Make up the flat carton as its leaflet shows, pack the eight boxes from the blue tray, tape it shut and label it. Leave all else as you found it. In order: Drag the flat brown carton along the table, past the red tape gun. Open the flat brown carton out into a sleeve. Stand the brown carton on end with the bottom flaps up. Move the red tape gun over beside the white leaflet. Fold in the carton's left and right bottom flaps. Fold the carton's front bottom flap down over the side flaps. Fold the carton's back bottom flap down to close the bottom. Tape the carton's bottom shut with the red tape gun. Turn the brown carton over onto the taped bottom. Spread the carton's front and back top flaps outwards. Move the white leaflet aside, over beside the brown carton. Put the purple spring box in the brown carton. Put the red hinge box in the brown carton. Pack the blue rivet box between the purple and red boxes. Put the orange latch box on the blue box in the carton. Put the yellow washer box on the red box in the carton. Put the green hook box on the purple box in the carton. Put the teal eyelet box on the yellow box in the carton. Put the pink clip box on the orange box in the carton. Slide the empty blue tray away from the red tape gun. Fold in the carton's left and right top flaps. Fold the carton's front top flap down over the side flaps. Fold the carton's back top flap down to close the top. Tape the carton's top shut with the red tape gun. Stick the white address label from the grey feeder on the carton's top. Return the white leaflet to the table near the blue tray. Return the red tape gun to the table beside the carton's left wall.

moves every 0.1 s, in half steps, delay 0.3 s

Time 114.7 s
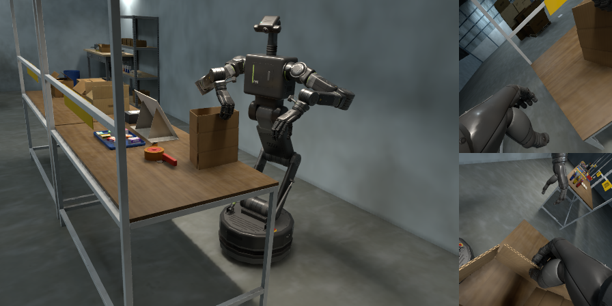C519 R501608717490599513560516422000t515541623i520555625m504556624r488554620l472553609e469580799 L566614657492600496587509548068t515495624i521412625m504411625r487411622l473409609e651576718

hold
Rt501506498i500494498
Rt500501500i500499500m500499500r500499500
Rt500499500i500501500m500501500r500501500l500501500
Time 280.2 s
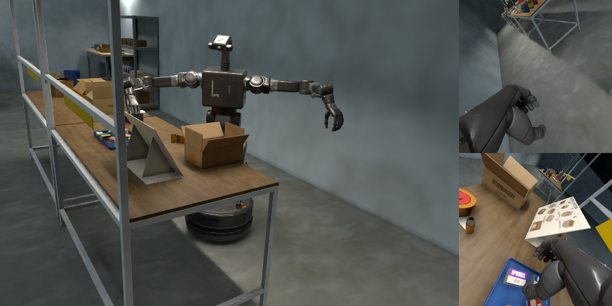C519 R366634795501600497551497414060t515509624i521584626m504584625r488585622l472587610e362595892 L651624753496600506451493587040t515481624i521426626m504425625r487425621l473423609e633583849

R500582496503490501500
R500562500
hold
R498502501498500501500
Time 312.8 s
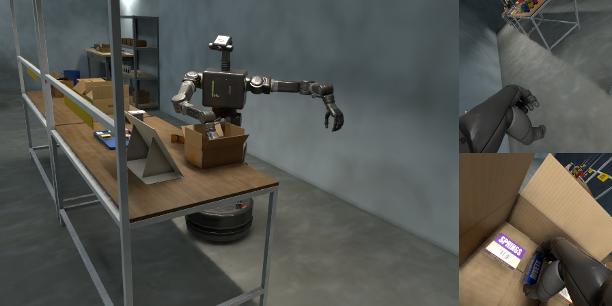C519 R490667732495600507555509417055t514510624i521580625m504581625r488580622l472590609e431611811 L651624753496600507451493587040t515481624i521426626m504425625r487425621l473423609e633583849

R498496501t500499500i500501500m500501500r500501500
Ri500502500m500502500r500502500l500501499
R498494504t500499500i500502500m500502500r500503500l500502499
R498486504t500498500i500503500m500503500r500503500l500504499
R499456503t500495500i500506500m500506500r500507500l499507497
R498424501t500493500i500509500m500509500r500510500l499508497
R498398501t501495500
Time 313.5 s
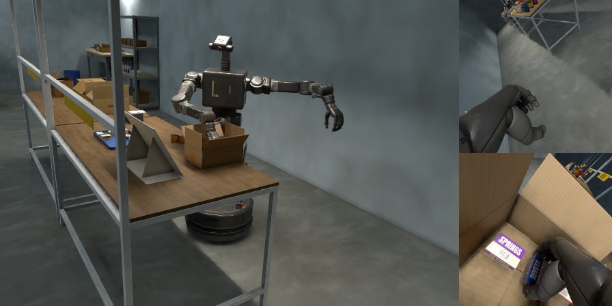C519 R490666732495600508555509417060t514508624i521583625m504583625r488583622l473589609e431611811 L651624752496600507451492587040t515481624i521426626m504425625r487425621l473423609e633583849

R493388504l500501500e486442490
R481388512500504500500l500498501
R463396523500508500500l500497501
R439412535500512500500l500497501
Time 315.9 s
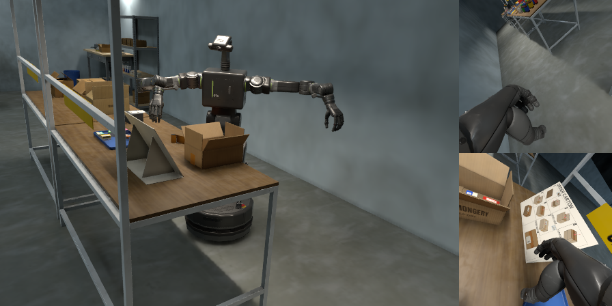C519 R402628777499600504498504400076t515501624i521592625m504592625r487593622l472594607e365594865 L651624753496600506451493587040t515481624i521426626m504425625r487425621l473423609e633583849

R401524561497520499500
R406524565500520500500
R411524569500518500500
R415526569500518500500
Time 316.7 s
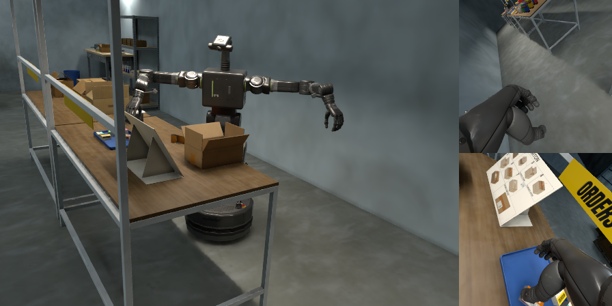C519 R364638801500600501472501404076t515501624i521592625m504592625r487593622l472594607e362584900 L651624753496600506451493587040t515481624i521426626m504425625r487425621l473423609e633583849

R462584519500508500500
R487566506
hold
hold
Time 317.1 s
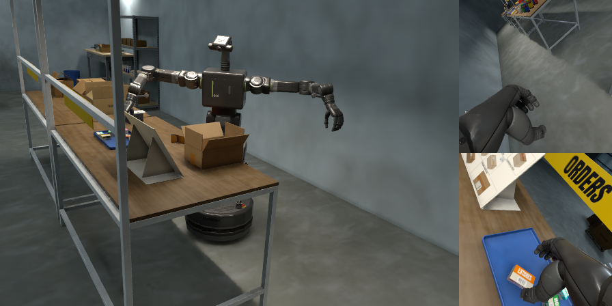C519 R349648811500600500462500408076t515501624i521592625m504592625r487593622l472594607e364580909 L651624753496600506451493587040t515481624i521426626m504425625r487425621l473423609e633583849

hold
hold
R499514498t500507500i500495500m500495500r500496500l500497501
R499528498l500492502
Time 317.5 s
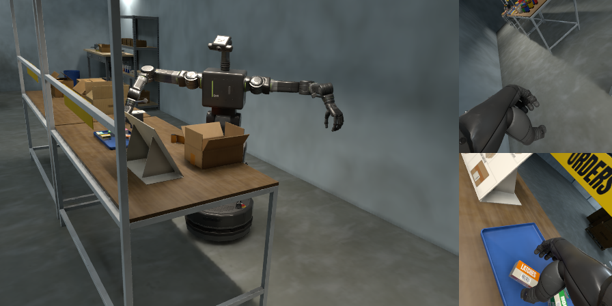C519 R348654811500600500461500408076t515501624i521592625m504592625r487593622l472594607e364581908 L651624753496600506451493587040t515481624i521426626m504425625r487425621l473423609e633583849

R499536498i500495500m500495500r500496500
R499536498t500501500i500499500m500499500r500495500
R500546500t500506500i500497500m500498500r500495500
R500554500t500502500m500498500r500499500
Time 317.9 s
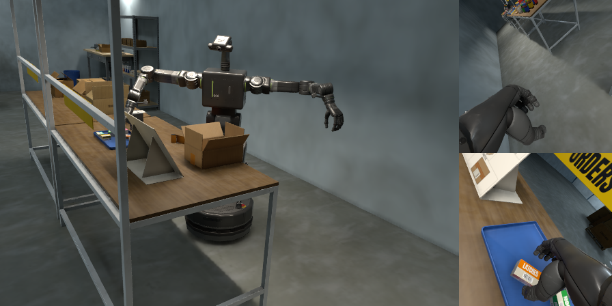C519 R348657811500600500461500408066t515507624i521587625m504588625r488590622l472589609e364581907 L651624753496600506451493587040t515481624i521426626m504425625r487425621l473423609e633583849

R499540498t500504500r500498500
Rt500499500m500498500r500499500
hold
Rt500499500
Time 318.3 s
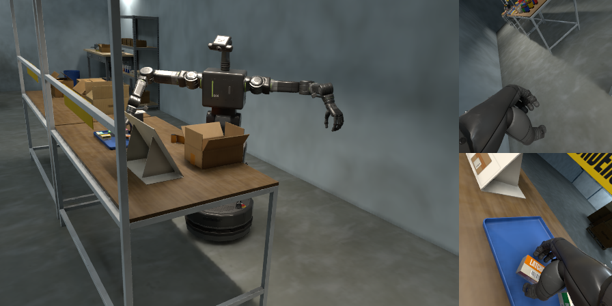C519 R348667811500600500461500408060t515510624i521584625m504585625r488586622l472586609e363583904 L651624753496600506451493587040t515481624i521426626m504425625r487425621l473423609e633583849

hold
Rt500505500i500495500m500495500r500495500l500495500
hold
Rt500505500i500495500m500495500r500495500l500496500
Rt500504500i500495500m500495500r500495500l500496500
Rt500504500i500495500m500495500r500495500l500496500
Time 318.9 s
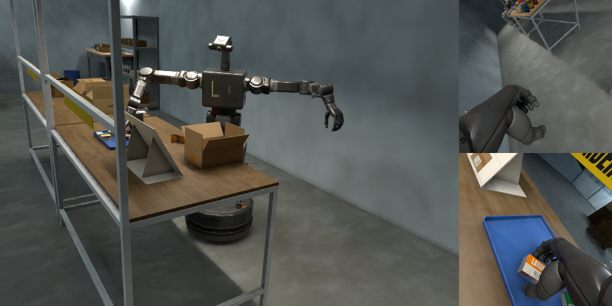C519 R348668811500600500461500408057t515511624i521583625m504583625r488584622l472585609e363584903 L651624753496600506451493587040t515481624i521426626m504425625r487425621l473423609e633583849

Rt500504500i500495500m500495500r500495500l500496500
Rt500504500i500495500m500495500r500495500l500496500
Rt500504500i500495500m500495500r500494500l500496500
Rt500504500i500495500m500495500r500494500l500496500
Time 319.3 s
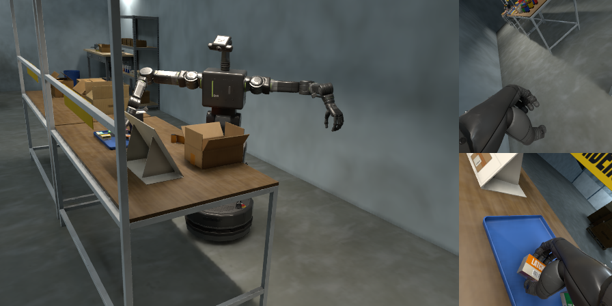C519 R348667811500600500461500408045t515516624i521576625m504576625r488577622l472579609e363584903 L651624753496600506451493587040t515481624i521426626m504425625r487425621l473423609e633583849

Rt500501500i500499500m500499500r500495500l500494500
Rt500506499i500498499r500499499
Rt500512498i500496499m500499499r500498499
Rt500514498i500494499m500497499
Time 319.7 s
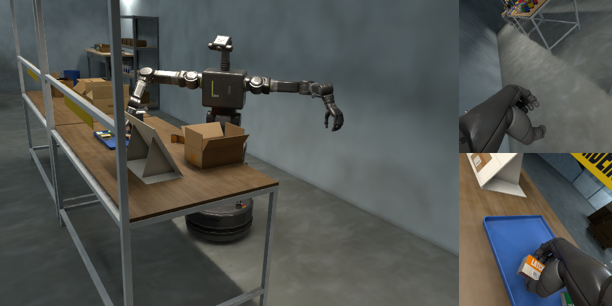C519 R348667811500600500461500408037t516519624i521571626m504571626r488571622l473574609e363584903 L651624753496600506451493587040t515481624i521426626m504425625r487425621l473423609e633583849

R500500500r500499500l500499500
Rt499513498i500492499m500495499l500498500
Rr500498499
hold
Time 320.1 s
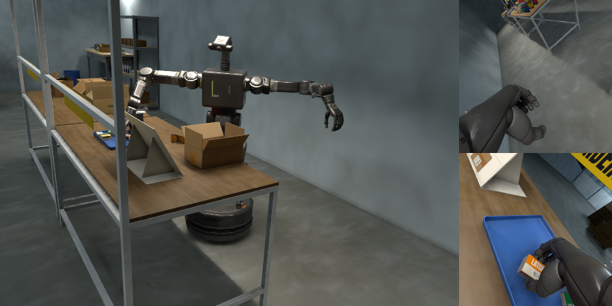C519 R348667811500600500461500408036t516521624i521571625m504571625r487570622l473569609e363584903 L651624753496600506451493587040t515481624i521426626m504425625r487425621l473423609e633583849

hold
R500462500
R507424496500498500500
R532408480498494501500
R562424464500488500500
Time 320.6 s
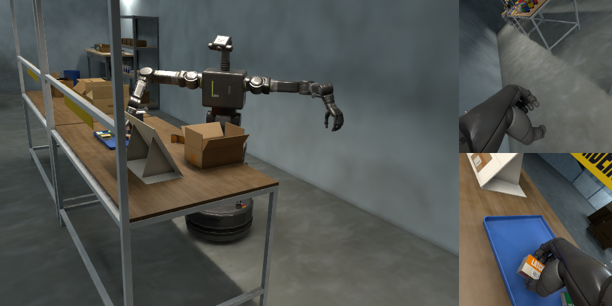C519 R348667811500600500461500408035t516521625i521571626m504571625r487570621l472568609e363584903 L651624753496600506451493587040t515481624i521426626m504425625r487425621l473423609e633583849

R579438449500484500500r500499500
R583448440500482500500
R583452432500480500500
R580452427502480499500
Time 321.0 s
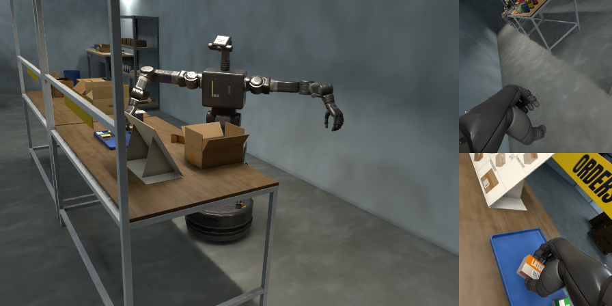C519 R356651806500600500466500406035t516520625i521571626m504571625r487570621l472568609e363582906 L651624753497600506451493587040t515481624i521426626m504425625r487425621l473423609e633583849

R581452429502480499500
R583454432500482500500e498524421
R589454438500482500500e501514422
R591454442499482498500e506514419
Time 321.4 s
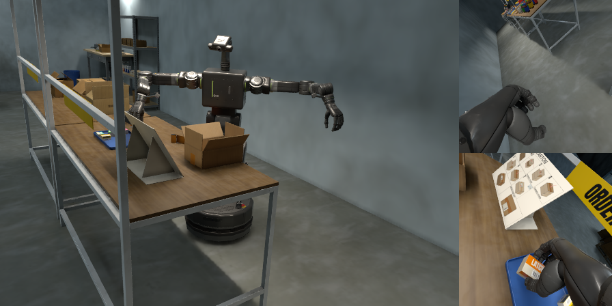C519 R373642793500600500479500402035t516520625i521571626m504571625r487570622l472568609e362587895 L651624753497600506451493587040t515481624i521426626m504425625r487425621l473423609e633583849

R595454448499482498500e511514415
R598454453500482500500
R601454459500482500500
R605454464500482500500
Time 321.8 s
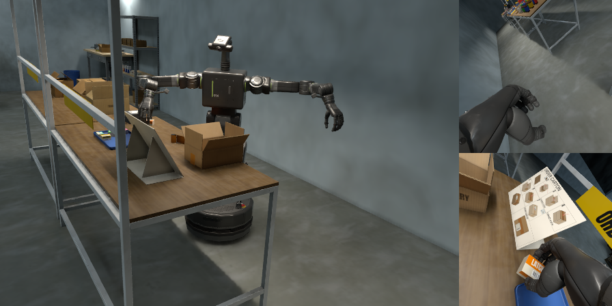C519 R391633780500600500492500400035t516520625i521571626m504571625r487570622l472568609e362591879 L651624753497600507451493587040t515481624i521426626m504425625r487425621l473423609e633583849

R603456469500482500500
R607458472500480500500
R604462466499480498500e538490418
R601468459499480498500e546486415
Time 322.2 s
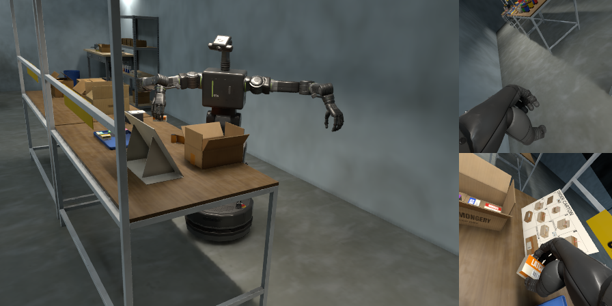C519 R411624772500600500504500400035t516520625i521571626m504571625r487570622l472568609e366593862 L651624753497600507451493587040t515481624i521426626m504425625r487425621l473423609e633583849

R601474450499480498500
R601478447500480500500
R602482444498480501500
R601490447498480501500
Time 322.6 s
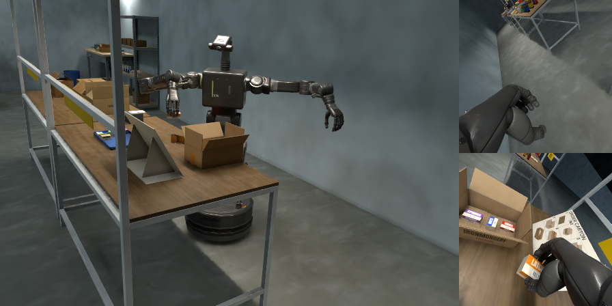C519 R433617765500600500518500402035t516520625i521571626m504571625r487570622l472568609e374591845 L651624753497600506451493587040t515481624i521426626m504425625r487425621l473423609e633583849

R601502447499480498500
R600514448499480498500e577500438
R595530448499480498500e579506444
R593542449497480499500e580512451
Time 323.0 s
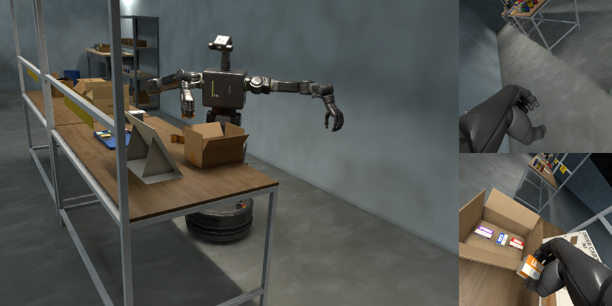C519 R454614753499600501532501405035t516520625i521571626m504571625r487570622l472568609e387590828 L651624752496600507451493587040t515481624i521426626m504425625r487425621l473423609e633583849

R593550452497482499500
R589552454497482499500
R583562456499484498500
R568576462500486500500
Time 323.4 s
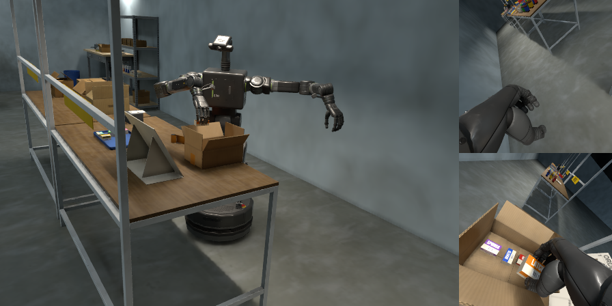C519 R473621742500600501545501411035t516520625i521571626m504571625r487570622l472568609e403592816 L651624752497600507451493587040t515481624i521426626m504425625r487425621l473423609e633583849

R544596475498490501500
R520608490t499514497i500493498m501496499r501499500
R502604499e511550507
R497590502499500498500e508542509
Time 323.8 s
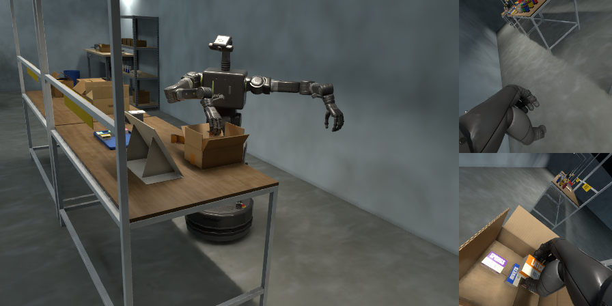C519 R490635734500600501554501416035t516520625i521571626m504571625r487570622l472568609e420597810 L651624752496600507451493587040t515481624i521426626m504425625r487425621l473423609e633583849

R497564502e509530506
R499544503
R499520503
hold
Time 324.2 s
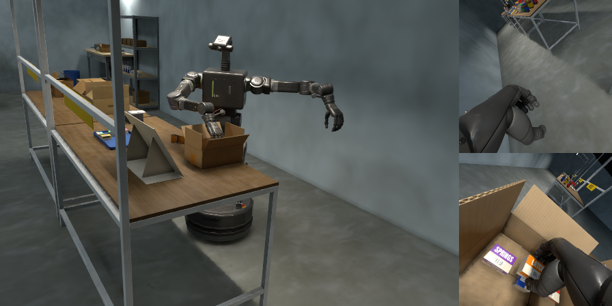C519 R491655733500600500555501417035t515521625i521571625m505571626r488571622l472568609e424606811 L651624752497600507451493587040t515481624i521426626m504425625r487425621l473423609e633583849

hold
R497502502
hold
Rt500507499i500496500m500498500r500499500
Rt500501500i500500501m500500501r500500501
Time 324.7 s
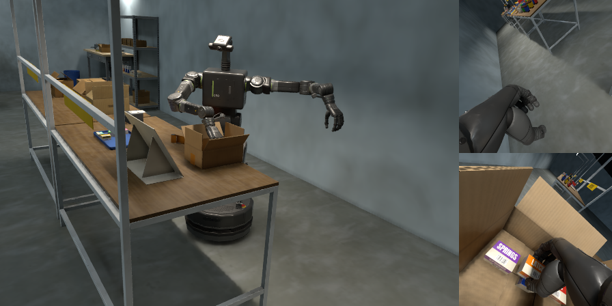C519 R491659733500600500555500417035t515521624i521571625m505571626r488571622l473568609e425609811 L651624753496600507451493587040t515481624i521426626m504425625r487425621l473423609e633583849

R497500502t500499500i500501500m500501500r500501500l500501500
R497498502t500499500i500502500m500502500r500502500l500502500
R497496502t500498500i500502499m500502499r500503499l500503500
R497494502t500497500i500503500m500503500r500503500l500504500
R497474502t500492500i500508500m500509500r500509500l500513500
R499440503t500492500i500509500m500510500r500510500l500515500
R495408503i500507500
R490390506t500498500
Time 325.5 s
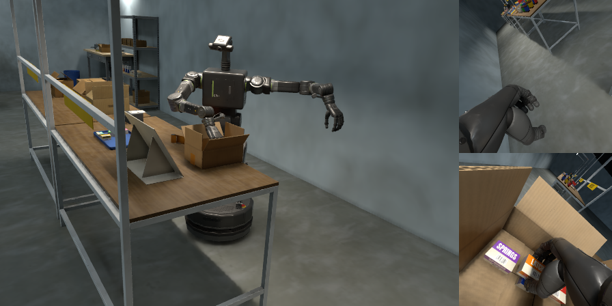C519 R491658733500600500555500417043t515517625i521574625m504574626r488575622l473572609e425609811 L651624752496600507451492587040t515481624i521426626m504425625r487425621l473423609e633583849

R469396514e467446497
R442410529501500502500
R415430538
R404438543501500502500
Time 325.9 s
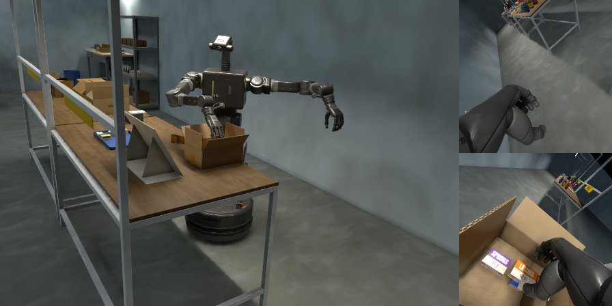C519 R490641733500600500555500417058t515510625i521583626m504584626r488584622l473586609e423603810 L651624752496600507451493587040t515481624i521426626m504425625r487425621l473423609e633583849

R401446545501500502500
R401448545
R399458546501500502500
R396468548502500503500e425486553
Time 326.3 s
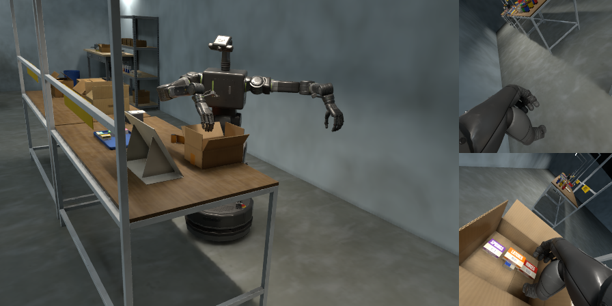C519 R473627740499600500555501417058t515510625i521583626m504584626r488584622l473586609e408596814 L651624752496600507451493587040t515481624i521426626m504425625r487425621l473423609e633583849

R391486548e426492560
R391496548499500503500e429498565
R391510548501500502500e434506569
R391512548501500502500
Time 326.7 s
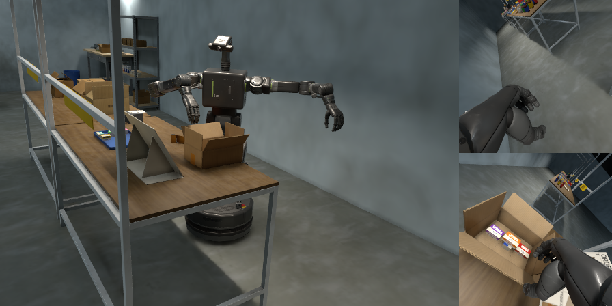C519 R453619749497600500555502416058t515510625i521583626m504584626r488584622l473586609e393593824 L651624752496600507451493587040t515481624i521426626m504425625r487425621l473423609e633583849

R391516548502500503500
R393516547
R394518549
R393516547499500503500
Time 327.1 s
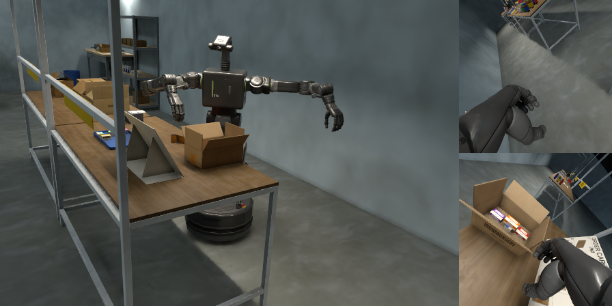C519 R431621759496600500555503416058t515510625i521583626m504584626r488584622l473586609e378594838 L651624753496600507451493587040t515481624i521426626m504425625r487425621l473423609e633583849

R393520547
R395520546502500503500
R393520547
R393518547501500502500e479486572
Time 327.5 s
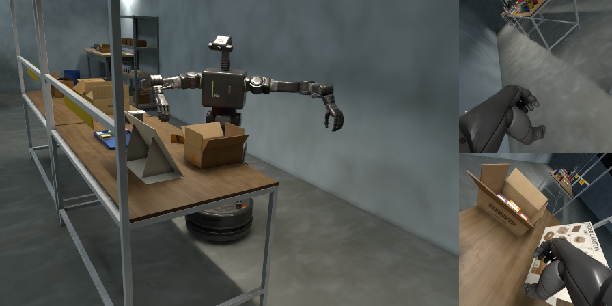C519 R410625768494600500555504417058t515510625i521583626m504584626r488584622l473586609e369595854 L651624753496600507451493587040t515481624i521426626m504425625r487425621l473423609e633583849

R393520547499500503500
R393520547
R393522547502500503500
R394520545
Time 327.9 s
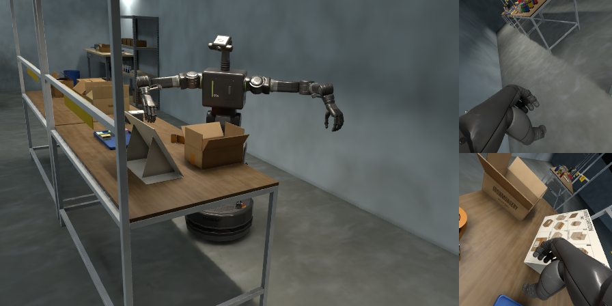C519 R389629778492600501555505417058t515510625i521583626m504584626r488584622l473586609e364594869 L651624753496600507451493587040t515481624i521426626m504425625r487425621l473423609e633583849

R392520546
R393520547499502503500
R395520546
R393520547500500504500
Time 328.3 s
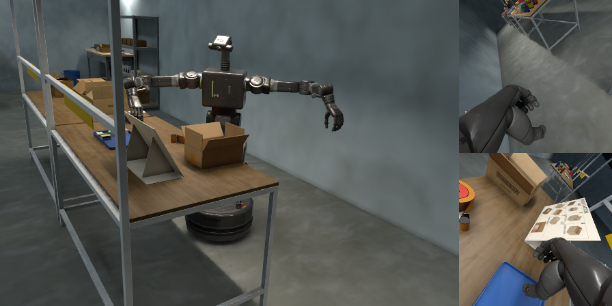C519 R367633787491600501555506417058t515510625i521583626m504584626r488584622l473586609e362592880 L651624753496600506451493587040t515481624i521426626m504425625r487425621l473423609e633583849

R395520546
R395522546502500503500
R395522544
R398524544500500504500
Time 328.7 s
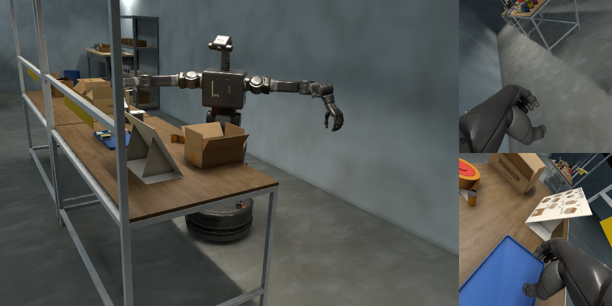C519 R346638796489599501554507416058t515510625i521583626m504584626r488584622l473586609e361591886 L651624753496600506451493587040t515481624i521426626m504425625r487425621l473423609e633583849

R413542537
R445574525e503518475
R474578511e503516482
R490544504
